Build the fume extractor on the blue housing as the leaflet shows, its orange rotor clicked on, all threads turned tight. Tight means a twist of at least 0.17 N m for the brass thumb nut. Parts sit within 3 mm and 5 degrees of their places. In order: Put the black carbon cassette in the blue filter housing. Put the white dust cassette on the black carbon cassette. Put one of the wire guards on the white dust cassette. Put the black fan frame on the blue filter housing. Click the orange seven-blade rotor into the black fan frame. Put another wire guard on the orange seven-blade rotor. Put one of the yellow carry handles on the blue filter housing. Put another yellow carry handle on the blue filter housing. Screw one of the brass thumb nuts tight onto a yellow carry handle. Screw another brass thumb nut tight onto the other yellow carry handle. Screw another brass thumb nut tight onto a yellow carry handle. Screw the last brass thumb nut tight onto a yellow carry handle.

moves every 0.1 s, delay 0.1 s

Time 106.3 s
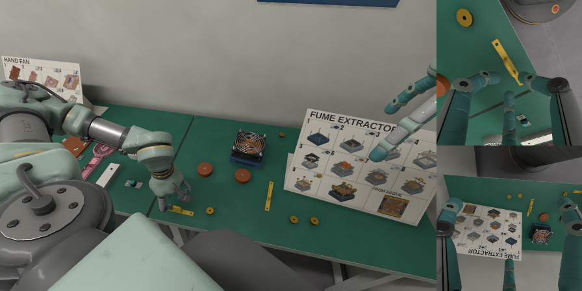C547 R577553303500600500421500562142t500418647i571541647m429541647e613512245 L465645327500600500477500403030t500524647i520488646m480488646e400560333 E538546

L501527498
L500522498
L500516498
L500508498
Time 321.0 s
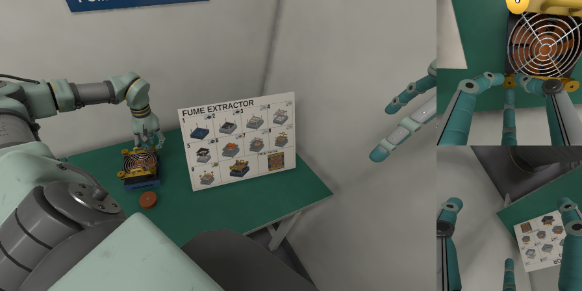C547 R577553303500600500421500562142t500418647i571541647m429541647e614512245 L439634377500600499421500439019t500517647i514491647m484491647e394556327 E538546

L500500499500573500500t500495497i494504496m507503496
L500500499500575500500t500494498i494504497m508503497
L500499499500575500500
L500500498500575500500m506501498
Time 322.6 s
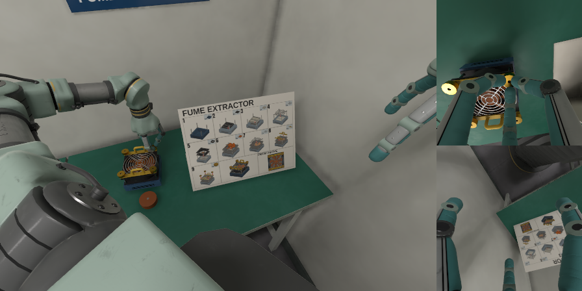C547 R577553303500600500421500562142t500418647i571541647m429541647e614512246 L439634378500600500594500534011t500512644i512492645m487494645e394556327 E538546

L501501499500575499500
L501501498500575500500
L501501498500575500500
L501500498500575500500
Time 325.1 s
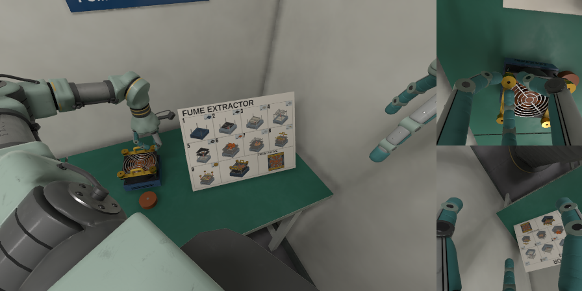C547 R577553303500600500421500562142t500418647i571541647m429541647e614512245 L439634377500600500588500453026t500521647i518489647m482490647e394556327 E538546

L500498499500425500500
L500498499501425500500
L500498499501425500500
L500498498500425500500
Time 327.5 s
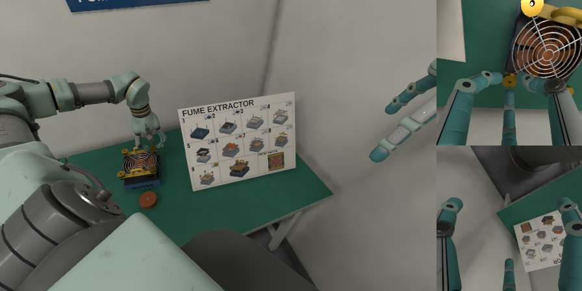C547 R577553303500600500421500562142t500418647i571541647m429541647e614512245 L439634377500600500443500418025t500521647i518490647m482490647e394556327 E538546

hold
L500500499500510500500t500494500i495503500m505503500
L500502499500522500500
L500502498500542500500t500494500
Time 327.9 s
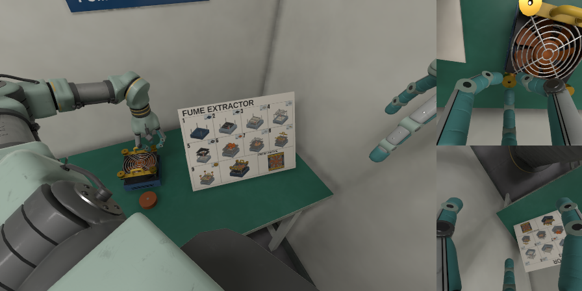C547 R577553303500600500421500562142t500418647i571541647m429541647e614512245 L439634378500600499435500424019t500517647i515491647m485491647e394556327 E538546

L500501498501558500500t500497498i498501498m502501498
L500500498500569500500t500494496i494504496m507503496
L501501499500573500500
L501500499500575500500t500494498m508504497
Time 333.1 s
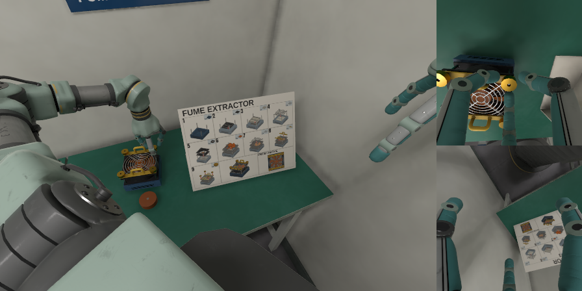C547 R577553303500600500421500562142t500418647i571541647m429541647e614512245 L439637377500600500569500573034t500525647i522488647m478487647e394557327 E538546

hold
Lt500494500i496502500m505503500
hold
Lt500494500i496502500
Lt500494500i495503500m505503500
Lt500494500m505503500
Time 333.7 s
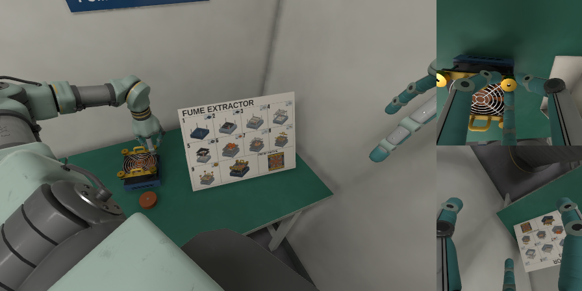C547 R577553303500600500421500562142t500418647i571541647m429541647e614512245 L439637378500600500569500573024t500519647i518489647m483490647e394557327 E538546

Lt500499500i495503500m505503500
Lt500496498i495503498m505503498
Lt500490495i488507493m512507493
Lt500484492i482510489m518511488
Lt500483491i481511488m519511487
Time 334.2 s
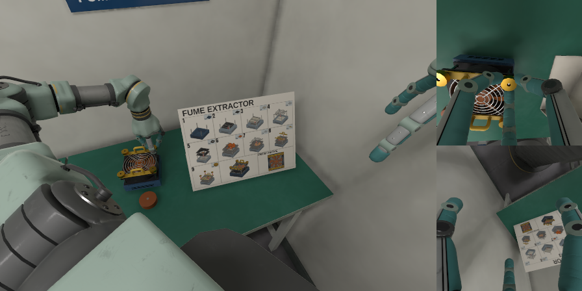C547 R577553303500600500421500562142t500418647i571541647m429541647e614512245 L439637377501600500569500572019t500517647i516491647m485491647e394557327 E538546

L500498498500509500500t500484492i482511489m518511488
L500498498500524500500
L500498498500538500500
L500498498500546500500m518510489
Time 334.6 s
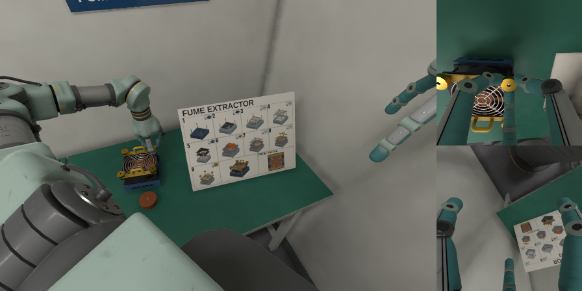C547 R577553303500600500421500562142t500418647i571541647m429541647e614512245 L439637377500600500579500561018t500516647i514489646m485492646e394557327 E538546

L500498498500540500500i485514490m519509489
L500498498501526500500
Li486515490m520508489
hold
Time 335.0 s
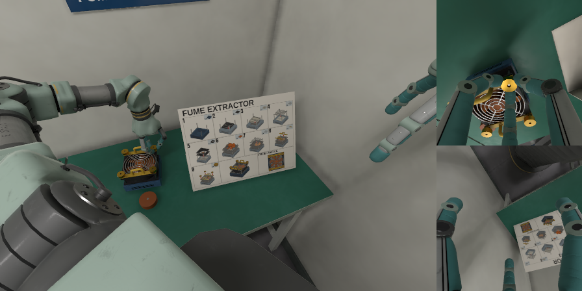C547 R577553303500600500421500562142t500418647i571541647m429541647e614512245 L439637377500600500597500524018t500516647i513489646m484493646e394557327 E538546

Li487516490
hold
L500498498500503500500
L500498498500519500500i487517490m521507489
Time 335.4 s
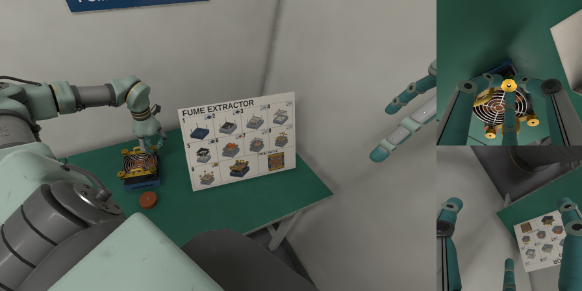C547 R577553303500600500421500562142t500418647i571541647m429541647e614512245 L439637378501600500597499523018t500516647i514489646m484493646e394557327 E538546

L500498498500535500500
L500498498500533500500
hold
Li488518490
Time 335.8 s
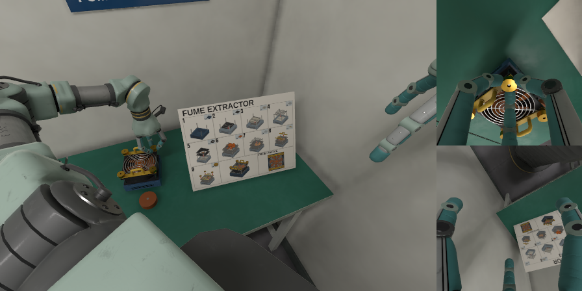C547 R577553303500600500421500562142t500418647i571541647m429541647e614512245 L439637377501600500600499492018t500516647i514489646m484493646e394557327 E538546

hold
hold
Li488518489m522506488
L500498498500511500500
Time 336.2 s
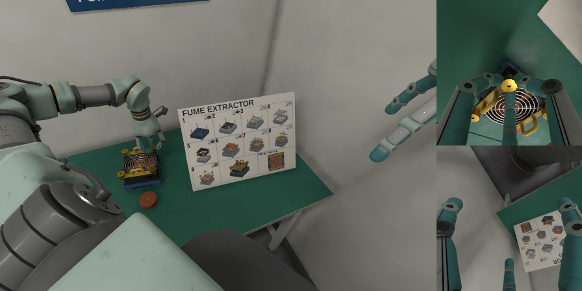C547 R577553303500600500421500562142t500418647i571541647m429541647e614512245 L439637377501600500599499489018t500516647i514490646m484493646e394557327 E538546

L500498498500529500500
L500498498500535500500
L500498498501526501500t499485492i488519490m522505489
Lt499485492i486513491
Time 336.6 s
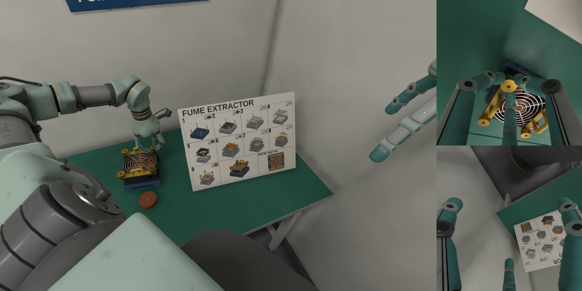C547 R577553303500600500421500562142t500418647i571541647m429541647e614512245 L439637377501600499592499460018t500515646i516496645m483493646e394557327 E538546

Lt499486492i486510492m523504488
L499498498500501500500
Lt499486493i485509492
Lt499489495i489507494m518504492
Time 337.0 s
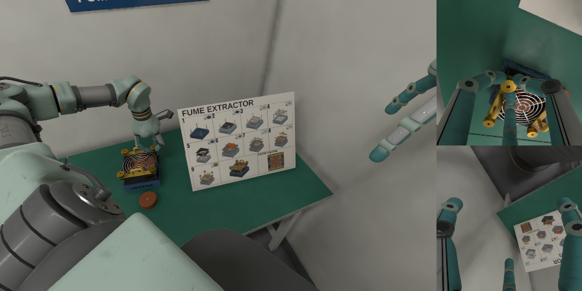C547 R577553303500600500421500562142t500418647i571541647m429541647e613512245 L439637377500600500590500457017t500515646i516495645m483493646e394557327 E538546

L498496498t500496499i496503499m507501498
L498495498t500501500i501500500m499500500
L498492498t500502500i502499500m498499500
L499488498t500503499i503499499m498498499
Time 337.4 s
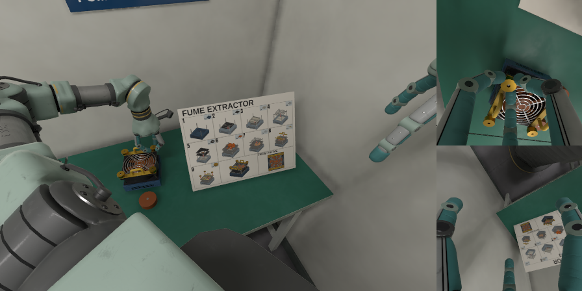C547 R577553303500600500421500562142t500418647i571541647m429541647e614512245 L439636377500600500590500457022t500518647i518494646m482492647e394557327 E538546

L500480498t500503499i503498499m497497500
L500474497t500513499i510492500m491493500
L502466494t500519500i515488501m486490500
L504459489i512490501
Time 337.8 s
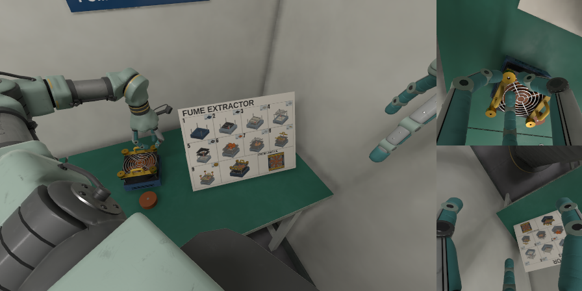C547 R577553303500600500421500562142t500418647i571541647m429541647e614512245 L439629377500600500590500457041t500529646i525488646m475487647e393553326 E538546

L508452481i507493501
L512449473
L520450465m499499500
L528455460i501499500
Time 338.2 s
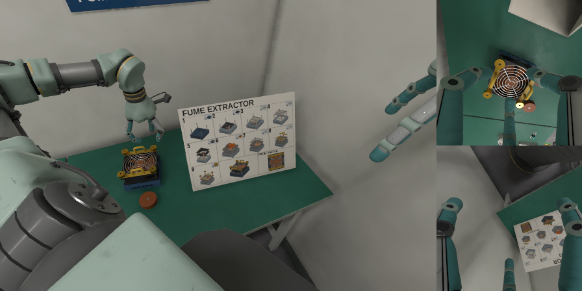C547 R577553303500600500421500562142t500418647i571541647m429541647e614512245 L443613370500600500590500457060t500538646i532481647m467482646e391544323 E538546

L537463459
L544472461
L550482468e530562533
L555489475e544568540
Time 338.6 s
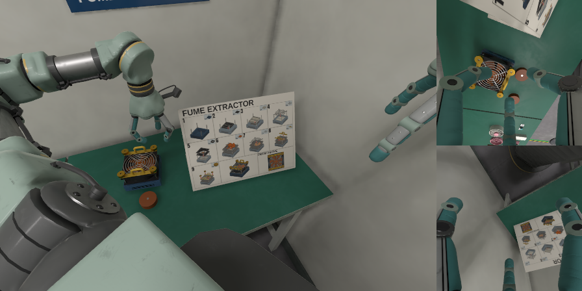C547 R577553303500600500421500562142t500418647i571541647m429541647e614512246 L457602357500600500590500457060t500538646i533481647m467481646e394553328 E538546

L560495484e556552544
L564499491e561531543
L560504499e558513537
L553508505e549506529
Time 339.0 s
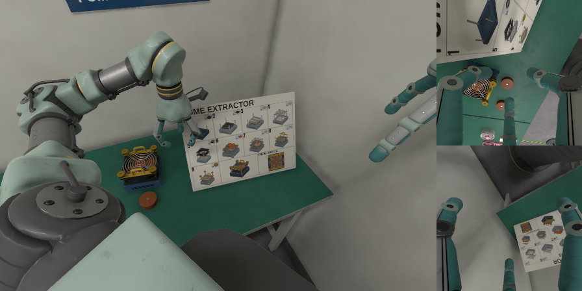C547 R577553303500600500421500562142t500418647i571541647m429541647e614512245 L475602354500600500590500457060t500538646i533481647m467481646e408566338 E538546

L538510507e536503519
L525510506e522503511
L513507504
hold
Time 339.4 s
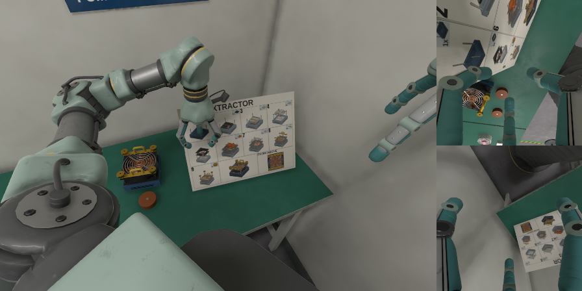C547 R577553303500600500421500562142t500418647i571541647m429541647e613512245 L488606356500600500590500457060t500538646i533481647m467481646e422568346 E538546

hold
hold
L500499498
hold
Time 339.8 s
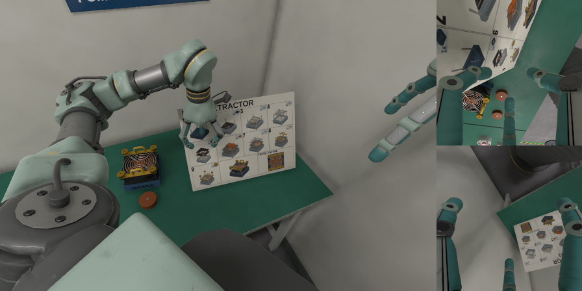C547 R577553303500600500421500562142t500418647i571541647m429541647e613512245 L489606357500600500590500457060t500538646i533481647m467481646e422568346 E538546

hold
hold
hold
hold
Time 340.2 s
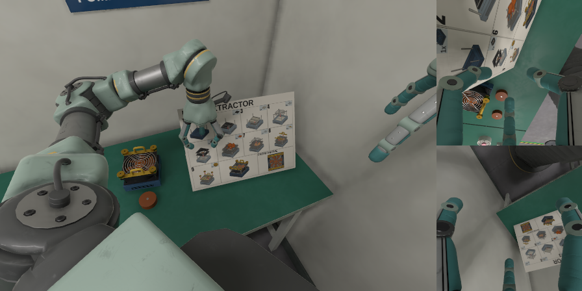C547 R577553303500600500421500562142t500418647i571541647m429541647e613512245 L488606357500600500590500457060t500538646i533481647m467481646e422568346 E538546

done
